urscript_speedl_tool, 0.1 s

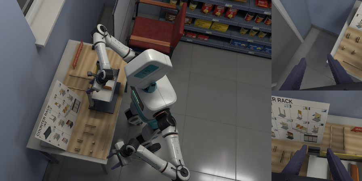R -207 1427 698, -49 87 10, 21 0 98, 56. L -46 1503 230, -46 86 -21, -42 0 91, 60. Base. Camera 1792, 6 90 43, 100 -7 0

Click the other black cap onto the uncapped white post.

speedl(in_tool([0.090, 0.179, 0.024, -0.18, -0.31, 0.47]), a=5) # right
rq_move(143) # right
speedl(in_tool([0.000, 0.000, 0.000, 0.00, 0.00, 0.00]), a=5) # left
rq_move(136) # left
set_base([0.000, 0.000, 0.00])
